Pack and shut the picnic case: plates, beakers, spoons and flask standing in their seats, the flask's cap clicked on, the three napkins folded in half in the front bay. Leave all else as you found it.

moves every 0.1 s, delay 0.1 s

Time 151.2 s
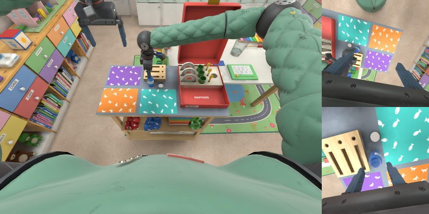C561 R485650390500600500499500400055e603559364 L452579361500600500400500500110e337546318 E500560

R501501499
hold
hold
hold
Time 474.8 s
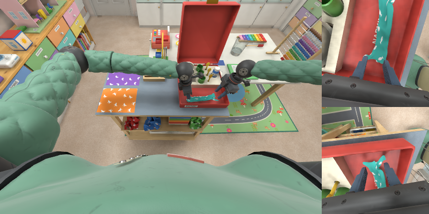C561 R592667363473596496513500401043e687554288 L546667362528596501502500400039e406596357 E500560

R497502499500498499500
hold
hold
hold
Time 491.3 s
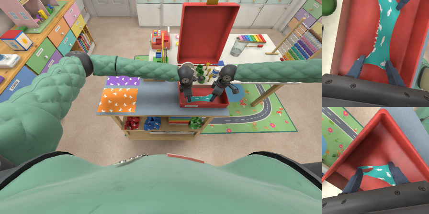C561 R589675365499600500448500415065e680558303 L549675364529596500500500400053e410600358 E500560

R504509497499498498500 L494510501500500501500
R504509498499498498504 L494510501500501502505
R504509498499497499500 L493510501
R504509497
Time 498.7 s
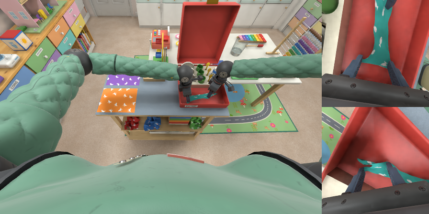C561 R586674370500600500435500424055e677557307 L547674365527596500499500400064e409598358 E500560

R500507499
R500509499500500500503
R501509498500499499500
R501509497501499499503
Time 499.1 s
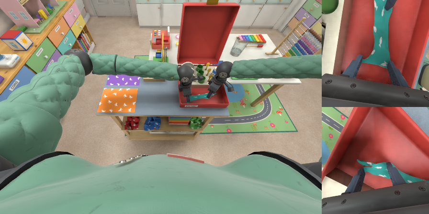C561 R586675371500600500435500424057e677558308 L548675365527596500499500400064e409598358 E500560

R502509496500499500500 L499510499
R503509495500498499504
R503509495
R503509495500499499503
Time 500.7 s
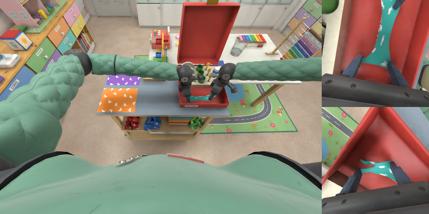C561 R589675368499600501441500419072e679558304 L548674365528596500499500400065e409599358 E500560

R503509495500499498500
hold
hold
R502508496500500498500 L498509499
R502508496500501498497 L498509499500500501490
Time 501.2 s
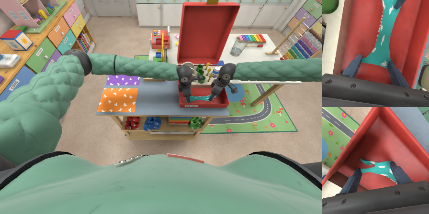C561 R589675367499600501441500419072e679558304 L548674365528596500499500400065e409599358 E500560

L498508499500500501490
R501507496500501499500 L499508499500500501497
L499507499500500501507
R501506497500501498497e495501508
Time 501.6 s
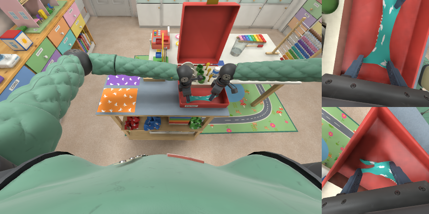C561 R589675367499600500440500420070e680558303 L548674365528596500498500400061e409599358 E500560

Re495501508 L499506499
R501505497500501499500 L500506499500500500490
R500505497500502499500 L500505499500500500497
L500505499
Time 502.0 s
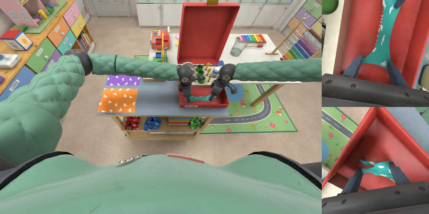C561 R589676366499600500439499421067e679558304 L548675365527596500498500400062e409599358 E500560

R500504498500501499500 L500504499500500500508
R500503498500502499500
L499503499
R499502498 L499502499
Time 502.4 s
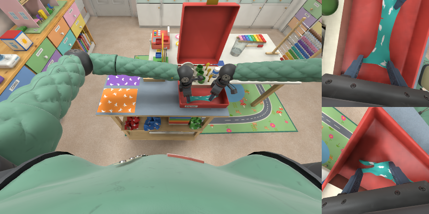C561 R589675366499600500437499423067e679558303 L548675365527596500498500400060e409599358 E500560

R499501498 L500501499
R499500498
L499500499
R499499498 L498499499
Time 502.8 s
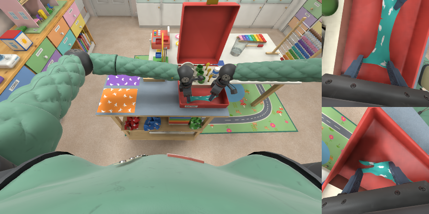C561 R589675366500600500436500423067e679558303 L548675364527596499498500400060e409599357 E500560

R499497498 L499498499
R499495498 L499496499
R500493499 L499493499
R500490499 L499490499
R499485499 L499485499
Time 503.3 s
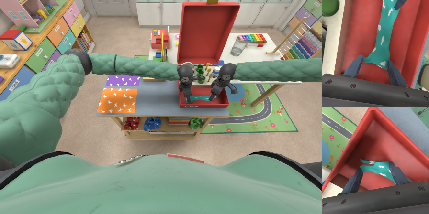C561 R589674365500600500436500423067e679557302 L548673364527596499498500400060e408598357 E500560

R499481499 L499480499
R499478499e501492499 L499478499e502497502
R499477499e501491499 L500478499e503490505
R499478499e501493499 L500479499e503489505
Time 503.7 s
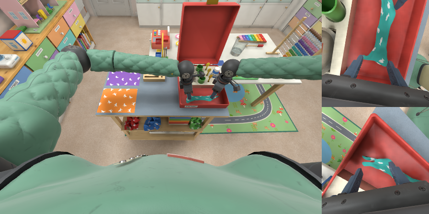C561 R589667365500600500436500423067e681555300 L548666364527596500498500400060e408595358 E500560

R499481499e500496500 L500480499
R499488499e499498502 L499489498
hold
hold
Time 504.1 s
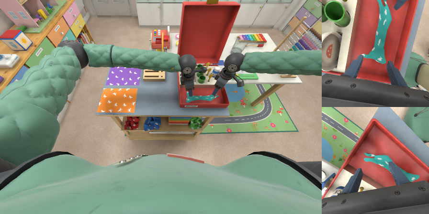C561 R589659365500600500436500423067e682552298 L548658364527596500498500400060e407590360 E500560

hold
hold
hold
R499496499 L499496499
R499491499e498493504 L499491499e503494500
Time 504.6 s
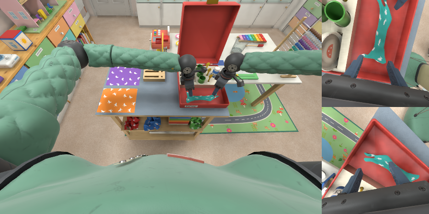C561 R588659365500600500436500423067e682552298 L548659364527596499498500400060e407590360 E500560

R499485499e498486505 L499485499e503487500
R499480499e497481505 L499480499e503482500
R499477499e498480504 L499477499e503481500
R499472499e499478503 L499472499e503478501
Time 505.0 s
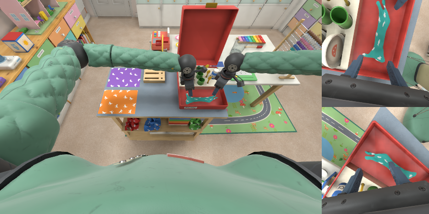C561 R588659365500600500436500423067e682552298 L548659364527596499498500400060e407590360 E500560

R499473499e499479503 L499473499e503479501
R499476499e498481503 L499476499e503481501
R500479499e498482504 L499479499e504483500
R500479499e498481504 L499479499e504482500
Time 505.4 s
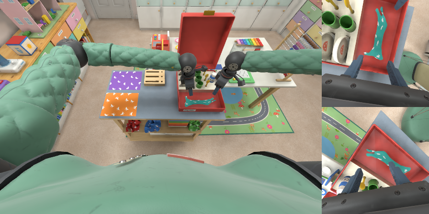C561 R588657365500600500436500423067e682551297 L548656364527596500498500400060e407589360 E500560

R499477499e498479505 L499478499e504481500
R499478499e497480506 L499479498e504482500
R499478499e497480505 L499479498e504482500
R499477499e498480505 L499477499e504481500
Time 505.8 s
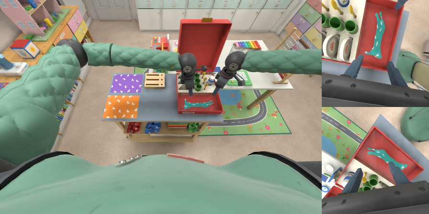C561 R588657365500600500436500423067e682551297 L548657364527596499498500400060e407589360 E500560

R499477499e498479505 L499476499e504480500
R499476499e498479505 L499476499e504479500
R499476499e497479505 L499476499e504479501
R499478499e497480505 L499479499e504481501
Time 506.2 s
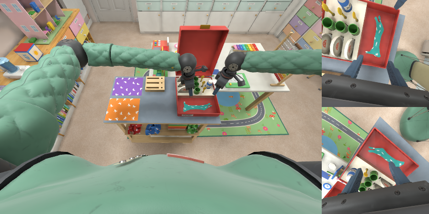C561 R589658365500600500436500423067e682551297 L547657364527596499498500400060e407589359 E500560

R499481499e497483505 L499482499e504484500
R499479499e498482505 L499479499e504483500
R499479499e498481505 L499478499e504482500
R499479498e497480505 L499479498e504482500
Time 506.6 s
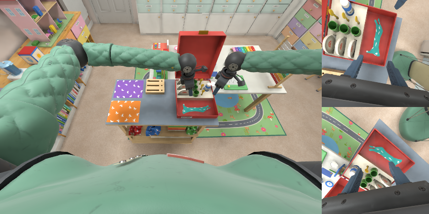C561 R589657365500600500436500423067e682551297 L547657364527596499498500400060e407589359 E500560

R499483498e497481507 L499483498e504484499
R498487499e496486507 L499488499e504489500
L499494499e504496500
hold
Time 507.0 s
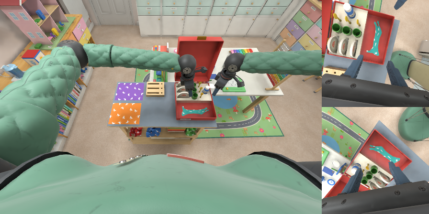C561 R588659365500600500436500423067e682551298 L547659364527596500498500400060e407590359 E500560

hold
hold
hold
R499497498
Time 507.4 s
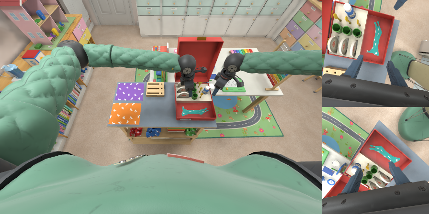C561 R588659365500600500436500423067e681551298 L548659364527596499498500400060e407590359 E500560

L499499498
L498500497499499499500
L497503495497498497500e497507497
L496506493495497495500e494507496
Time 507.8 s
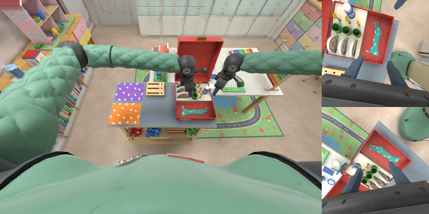C561 R588659365500600500436500423067e681551298 L547659363528596499499499400060e407591359 E500560

L495508490494496494500e490510494
L494510487492495492500e486514491
L494511484490493490500e483515489
L493511484489491489500e479517486
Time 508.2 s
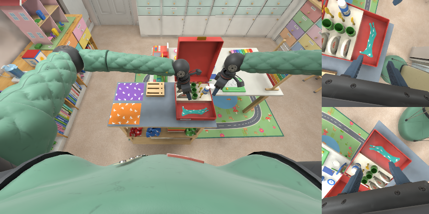C561 R588659365500600500436500423067e681551297 L546663359538592491505488401060e401594356 E500560

L492512483487490488500e477519484
L489513482485488487500e473520481
L488512482484486486500e470520478
L486510483484484485500e468520475
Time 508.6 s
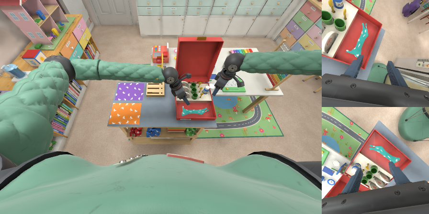C561 R588659365500600500436500423067e682551298 L542669352556581481517467407060e390601349 E500560

L484509484483482484500e466520472
L481508487482480484500e465520469
L478507491482478484500e464519466
L474508493482476484500e463517463
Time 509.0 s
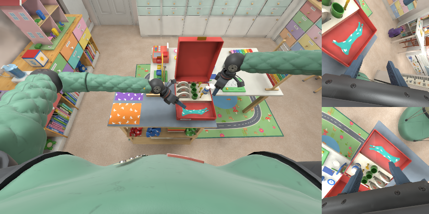C561 R589659365500600500436500423067e682551298 L536673347578560482530440426060e374608337 E500560

L469508497482474485500e463515461
L464509500482473486500e463513458
L459511502483471486500e464511457
L453512504484470487500
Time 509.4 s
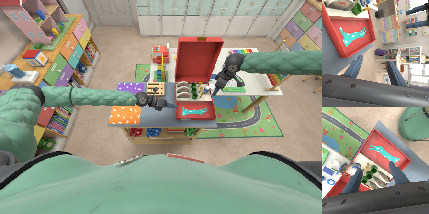C561 R589659365500600500436500423067e682551298 L522678346592539502537416459060e358613321 E500560

L447514505484469489500
L441516504485468491500
L436518503486468492500e470497457
L431521500487468494500e471496456
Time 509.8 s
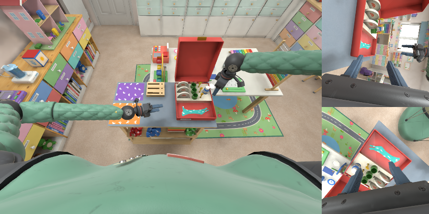C561 R589659365500600500436500423067e683551298 L499685349588530537533406497060e342614302 E500560

L427521498488468495500e474493459
L424522494489469497500e475490460
L422521490491470498500e478487464
L423519486492471500500e480486467
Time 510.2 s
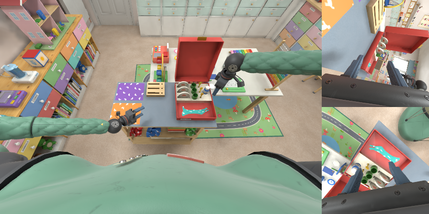C561 R589659366500600500436500423067e683551298 L467695348566534567522406526060e330610283 E500560

L425517482493472501500e482485470
L429515480494474502500e485485473
L436511479495478503500e487485476
L441508478496480503500e489486480
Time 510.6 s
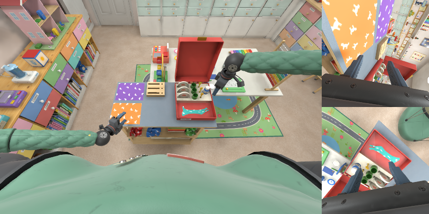C561 R590659366500600500436500423067e683551299 L436702341534543583510410542060e321603269 E500560

L447506478497482503500e491487483
L455504480497485503500e494489487
L462503482498487504500
L469501485498489503500
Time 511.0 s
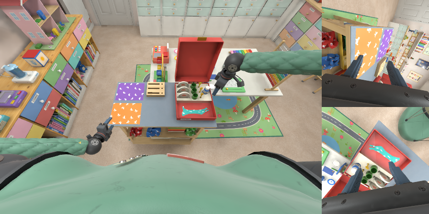C561 R590659366500600500436500423067e683551299 L414705332511549587503413549060e317596260 E500560

L478500488499492502500
L486499492500495502500
L493499496500498501500
hold
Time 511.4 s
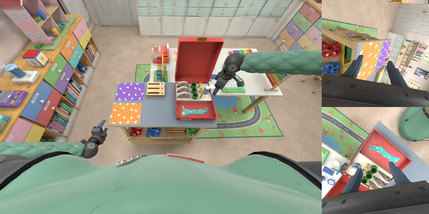C561 R590659366500600500436500423067e683551299 L405705328500550587500413550060e315594257 E500560

hold
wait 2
L501498499
L502498499
hold
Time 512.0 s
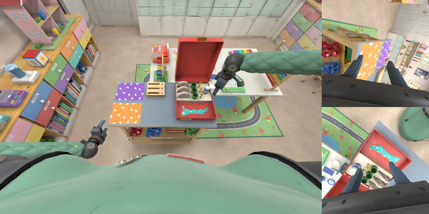C561 R590659366500600500436500423067e683551299 L405705328501550587500413550060e315593256 E500560

L501499499
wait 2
R495500498502498500500 L500500499
R488501496503497499503 L500502499500500500504
R479503494505495498500 L500503499
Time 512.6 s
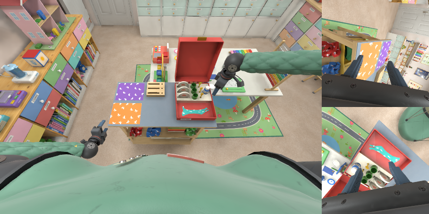C561 R589659366500600501437501422067e683552299 L405706328501550587500413550060e315594256 E500560

R472504494506493498505 L500504499500500500505
R463506492508491497500 L500505499
R456507490509490497500e476507537 L500505498500500500505
R452507489510489497500e470510541 L500506498
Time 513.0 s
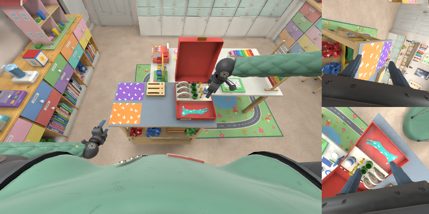C561 R577661364503599510445510417072e678554307 L405708328501550587500413550068e316595257 E500560

R451507490511488496505e467512543 L500507498500500500506
R450507489511488496500e464514544 L501508499
R450508488511488496500e460517544 L501510499500500500506
R451507489511488497500e458518541 L500509499
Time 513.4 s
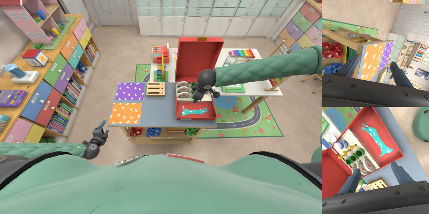C561 R556665359506597525461526412077e665558325 L406711327501550586500414550079e317597257 E500560

R450508488511487497504e454519541 L500510498500500501506
R452507489510488497500e450520538 L501510499
R451507488510488496503e448521537 L501509500500500500504
R451510487511488496500e444524535 L501509500
